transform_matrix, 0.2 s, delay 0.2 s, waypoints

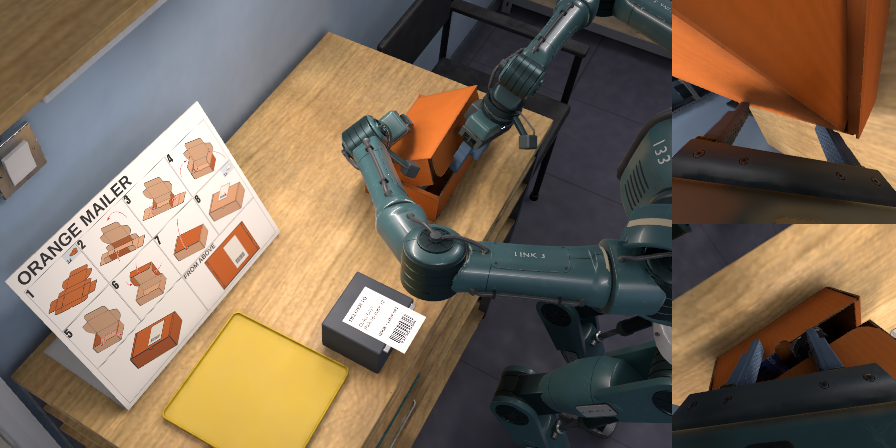R 425 -21 75, 25 22 -94, 22 94 28, 60. L 573 20 83, 12 -69 -72, 48 67 -57, 91. Base. Camera 160 909 1143, 30 -51 -81, -86 -51 0
right matrix: -0.944 0.215 0.250 0.425 0.272 0.937 0.221 -0.021 -0.186 0.277 -0.943 0.075; gripper: 0.060
left matrix: -0.868 0.483 0.116 0.573 0.280 0.668 -0.689 0.020 -0.411 -0.566 -0.715 0.083; gripper: 0.091
base: 0.000 0.000 0.000

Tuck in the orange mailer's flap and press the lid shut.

right matrix: -0.918 0.286 0.274 0.428 0.346 0.916 0.205 -0.021 -0.192 0.283 -0.940 0.078
left matrix: -0.854 0.514 0.088 0.567 0.293 0.613 -0.734 0.021 -0.431 -0.601 -0.673 0.080; gripper: 0.090
